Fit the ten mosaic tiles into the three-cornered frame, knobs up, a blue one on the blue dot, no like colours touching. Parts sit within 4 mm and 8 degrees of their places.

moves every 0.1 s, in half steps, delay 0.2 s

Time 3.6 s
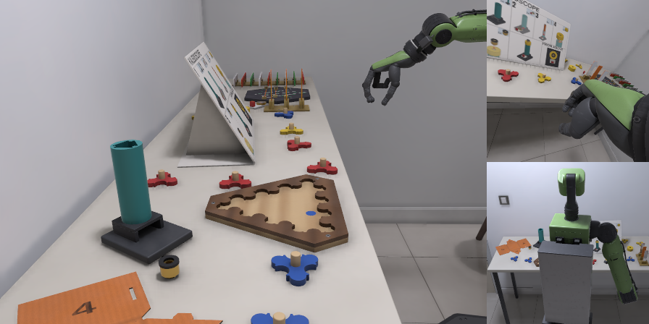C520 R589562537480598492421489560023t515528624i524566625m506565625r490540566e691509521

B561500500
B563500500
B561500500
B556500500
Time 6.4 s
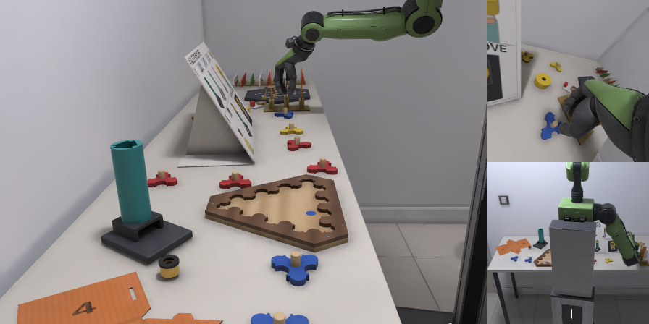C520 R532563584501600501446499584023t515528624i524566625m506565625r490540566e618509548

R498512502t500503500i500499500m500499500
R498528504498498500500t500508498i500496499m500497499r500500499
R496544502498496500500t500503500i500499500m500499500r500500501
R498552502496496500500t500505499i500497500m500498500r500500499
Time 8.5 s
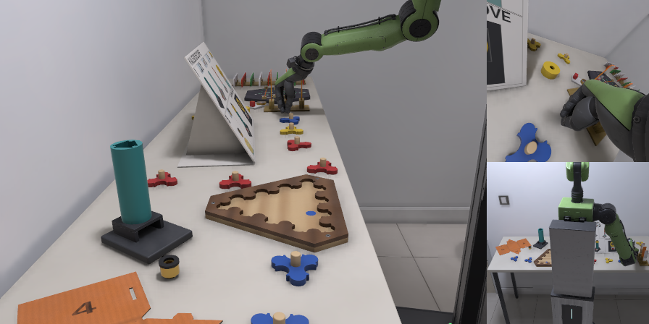C520 R531577585501600499442502582000t515541625i524552626m506554625r490540566e615511545

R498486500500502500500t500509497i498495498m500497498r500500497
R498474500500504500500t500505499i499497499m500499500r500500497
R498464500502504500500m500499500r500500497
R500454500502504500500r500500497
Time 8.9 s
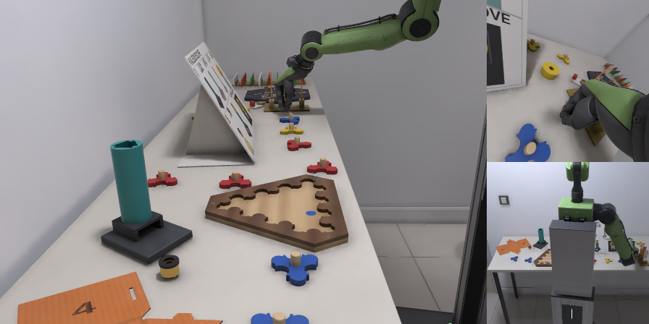C520 R531576585501600499443501582000t515543624i524551625m506552625r490540565e615511545

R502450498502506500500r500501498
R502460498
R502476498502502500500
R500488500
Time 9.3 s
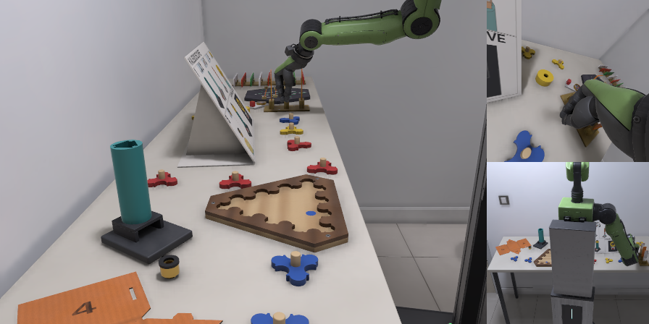C520 R531567585501600500446500584000t515543625i524551626m506553625r490541561e617510547

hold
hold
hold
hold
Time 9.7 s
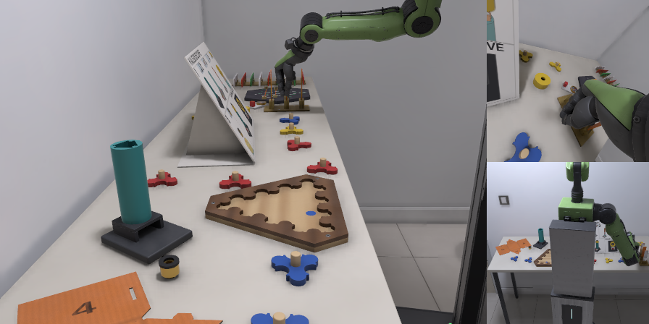C520 R531564585501600501446499584000t515543625i524551626m506553625r490541561e617509548

hold
hold
hold
Rr500500501
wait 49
R502492494
R501482486500500498500t501500499i500500499m500501499
R504466474t500492500i500507500m500507500r500499502
R505452463500498498500t500486500i501514501m500512500r500499504
R508434453500496498500t500486500i500514500m500512500
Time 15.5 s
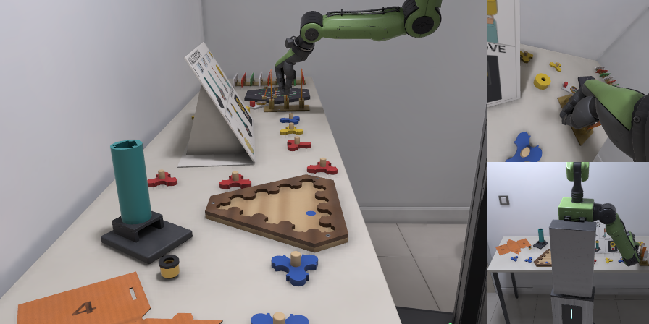C520 R532562584501600501446500584000t515543625i524551626m506553625r490541562e618509548

R508424445500496498500m500507500
R509422441500496500500i499503499
R508428445498496500500
R507448459500496500500
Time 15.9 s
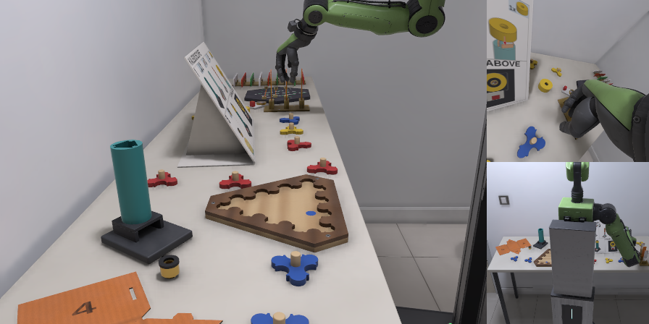C520 R533549575502600501445500583021t515529624i524565626m506565625r490540566e620509548

R502470476
R501488490500500500500
hold
hold
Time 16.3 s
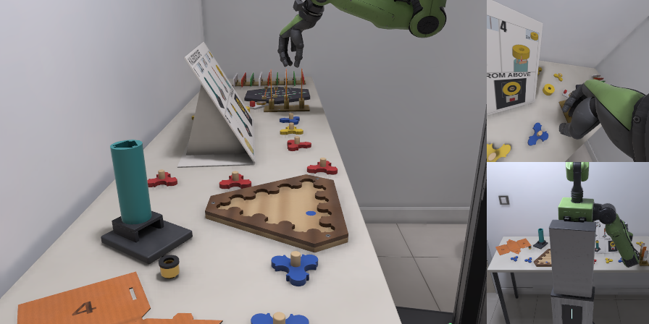C520 R535538566502600501443500582023t515528624i524566625m506566625r490540566e620509547

R500502498500500500500
hold
R500508498e500508500
R500522500e500522500
R500538500e500536500
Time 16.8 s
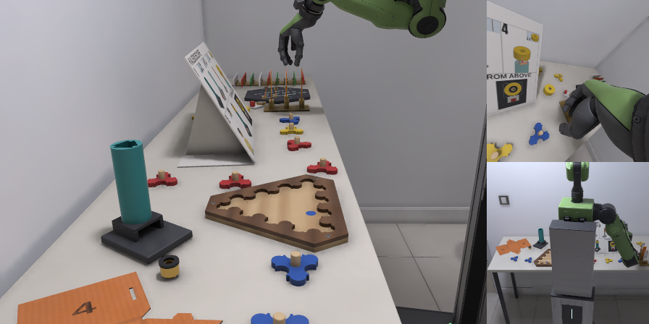C520 R534538566501600501443500582023t515528624i524566625m506566625r490540566e620509547

R500550500e502544498
R498556500e504548498
R498554498e502548498
R500548498e502546498
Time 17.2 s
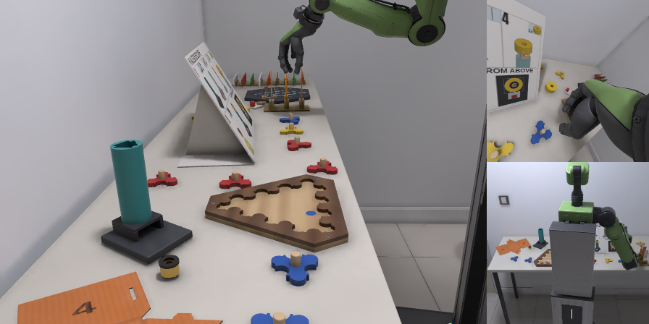C520 R535545566501600501443500582023t515528624i524566625m506566625r490540566e620516547

R500548498e502546500
R500546500e500546500
R500546498e500546500
R500540498e498546502
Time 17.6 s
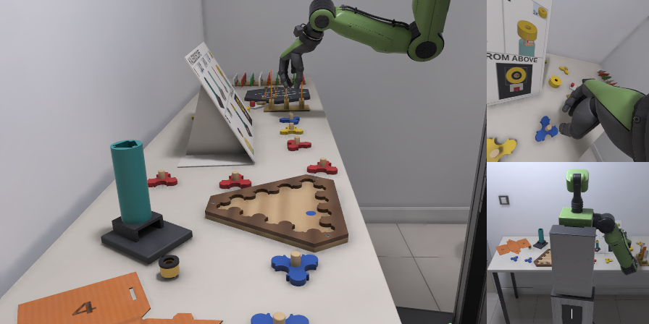C520 R535556566501600501443500582023t515528624i524566625m506566625r490540566e620526547

R498528498e496538502
hold
hold
hold
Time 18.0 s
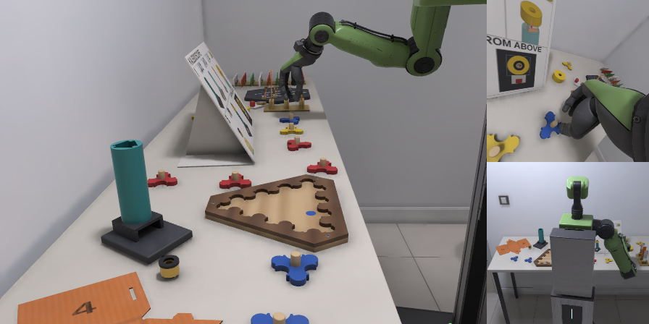C520 R534564566501600501443500582023t515528624i524566625m506566625r490540566e620536547

hold
hold
R500512500500498500500t500503500i500497500m500497500
R498526500498496500500t500504500i500498500m500499500
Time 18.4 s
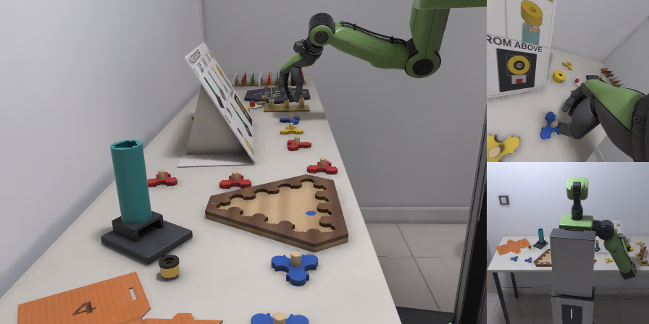C520 R534564566501600501443500582023t515528624i524566625m506566625r490540566e620536547

R498542500498494500500t500503500i500498500m500498500
R498548502498494500500t500502500i500499500
R500546502498494500500t500506498i500497499m500497499r500500498
R500538500498496500500t500501500i500499500m501500500r500500501
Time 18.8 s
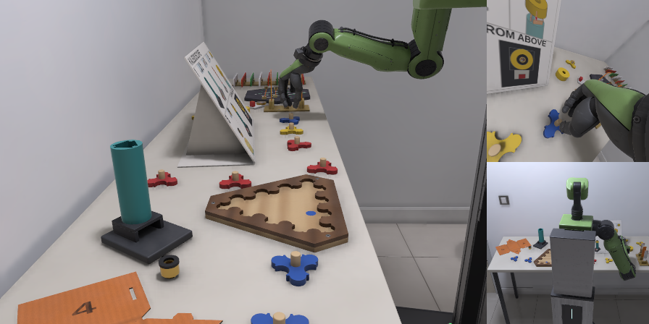C520 R534570566501600500440501580017t515531624i524563625m506564625r490540566e621536546

R500524500t500498500m500500501r500500501
R500514500500498500500
hold
hold
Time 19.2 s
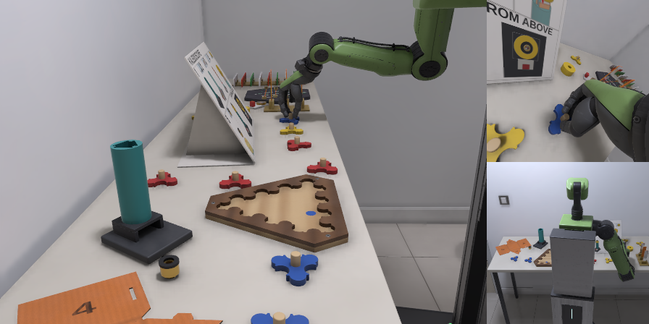C520 R534577566501600499438502579015t515532624i524562625m506563625r490540566e623537543

Rt500503501i500496500m500496500
Rm500495500
Rt500504500i500495500m500495500
Rt500506500i500495500m500495500
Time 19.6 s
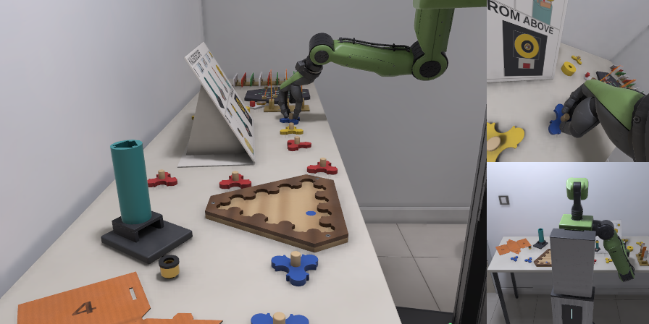C520 R534577566501600499438502578014t515532624i524560625m506561626r490540566e623537543

Rt500506500i500495500m500495500
Rt500501500i500501500m500494500
Rt500504499i499497499m500499499
Rt501508497i499495498m500498498r500500498
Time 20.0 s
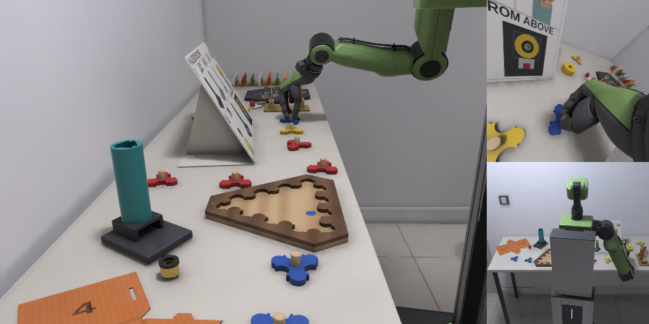C520 R534577566501600499438502578006t515535625i524557626m506555626r490540566e623537543

Rm500500498r500500497
R498496500m500499499
R498488500500502500500r500500497
R498474500502504500500r500500497
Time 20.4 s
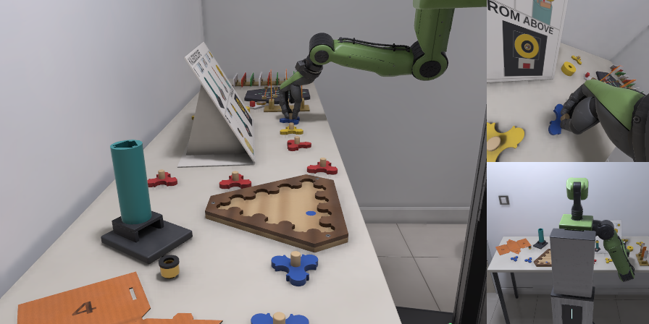C520 R534577566501600499438502578005t515535625i524557626m506554625r490540564e623537543

R498462500502504500500
R498452498502506502500r500501498
R500450498502506500500
R502460500502506500500
